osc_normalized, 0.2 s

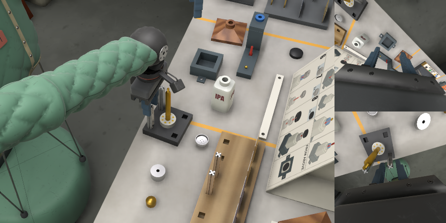R 605 -77 910, 0 -1 -100, -11 -99 1, 30. L 643 185 1041, 0 0 -100, -44 90 0, 56. Camera 886 -810 1873, -19 59 -78, 95 31 0

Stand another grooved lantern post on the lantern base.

[0.005, -0.007, 0.209, 0.000, 0.000, 0.000, 0.46, 0.000, 0.000, 0.000, 0.000, 0.000, 0.000, -0.02]
